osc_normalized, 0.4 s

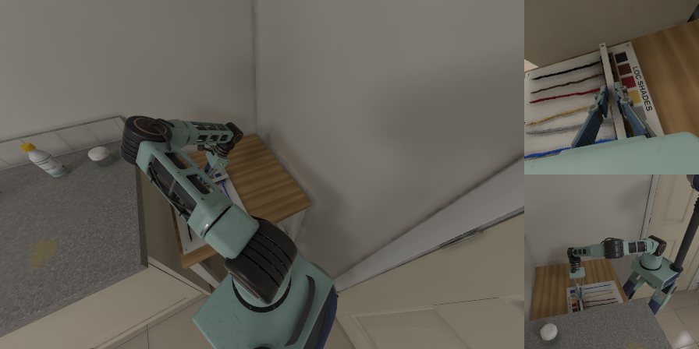R 506 -143 50, 26 60 -76, 92 -40 0, 15. Base. Camera -31 74 691, 41 -51 -76, -78 -63 0

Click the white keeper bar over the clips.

[0.001, 0.001, -0.018, 0.004, 0.001, 0.002, 0.56, 0.000, 0.000, 0.000]
